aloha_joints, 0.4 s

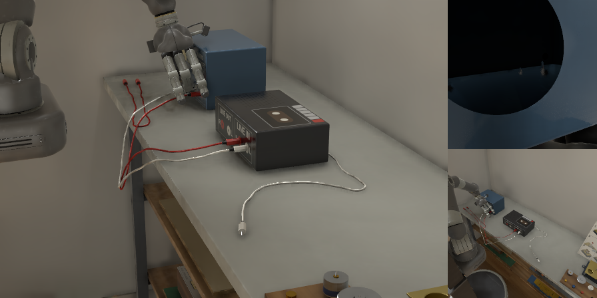R joints -67 42 -32 94 -11 58 123, 536 343 33, 19 -24 -95, -17 -96 21, 11, tips 0 -20 157, 30 95 176, 0 14 159, -30 95 176. Torso joints 716. Base. Camera -20 -1443 571, 32 88 -35, 94 -35 -1
[-1.168, 0.740, -0.555, 1.641, -0.200, 1.005, 2.141, 0.07, 0.000, -0.020, 0.157, 0.030, 0.095, 0.176, 0.000, 0.014, 0.159, -0.030, 0.095, 0.176, 0.716, 0.000, 0.000, 0.000]

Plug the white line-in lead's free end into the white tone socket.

[-1.181, 0.722, -0.550, 1.673, -0.197, 0.983, 2.139, 0.08, 0.000, -0.018, 0.158, 0.030, 0.119, 0.162, 0.000, 0.015, 0.160, -0.030, 0.120, 0.161, 0.715, 0.000, 0.000, 0.001]
